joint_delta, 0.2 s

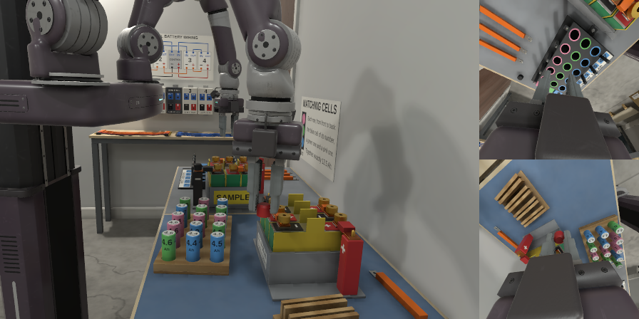R joints 20 28 36 90 -1 27 80, 419 -323 177, -1 0 -100, -99 17 1, 21. L joints 41 18 42 102 0 17 -100, 302 398 178, 0 0 -100, -85 -52 0, 34. Torso joints 825. Base. Camera 404 -817 349, -5 98 -21, 100 6 3

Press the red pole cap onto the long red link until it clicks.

R451580450399505567469480 L501500500500501500499500 B500500500
